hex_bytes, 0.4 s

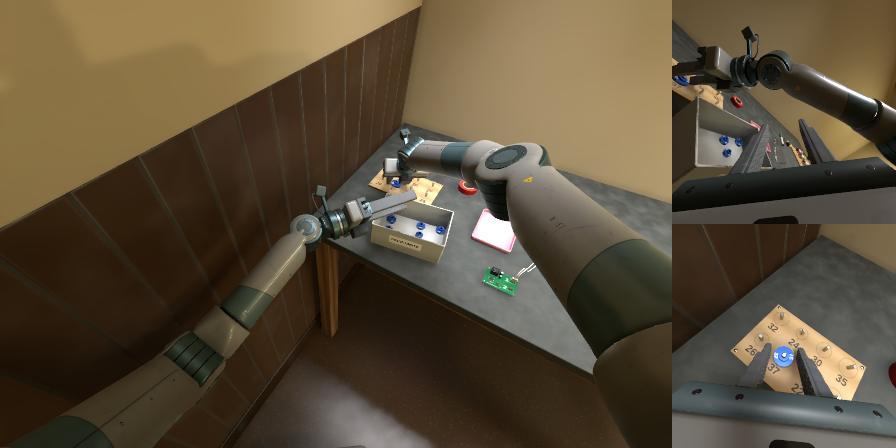R 210 668 820, 2 81 59, 100 0 -3, 47. L 170 510 548, 92 -4 38, 14 -89 -43, 55. Camera 1513, 0 73 68, 100 0 0

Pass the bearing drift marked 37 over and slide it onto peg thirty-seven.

9078075CD800800801A258017FC8008007FF800925
